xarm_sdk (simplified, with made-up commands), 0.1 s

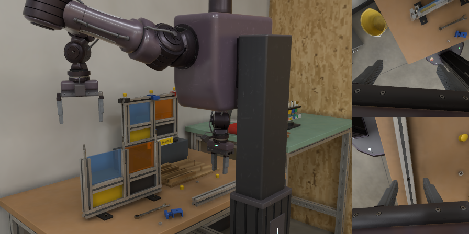R 263 -279 830, -1 2 -100, 100 -7 -1, 50. L 362 304 1116, 0 0 -100, -50 -87 0, 110. Base. Camera -680 927 1344, 69 -70 -19, -71 -70 -1
right.set_servo_cartesian([262.6, -278.9, 830.4, -179.6, -1.4, 86.1])
right.set_gripper_position(387)
left.set_servo_cartesian([361.8, 304.2, 1116.3, 180.0, 0.2, -30.1])
left.set_gripper_position(850)
base.move(0.0, 0.0, 0.0)

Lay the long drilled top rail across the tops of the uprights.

right.set_servo_cartesian([251.2, -300.4, 799.7, -179.6, -0.4, 87.3])
left.set_servo_cartesian([362.1, 304.2, 1116.2, 179.9, 0.2, -30.1])
base.move(0.2, 0.0, 0.0)
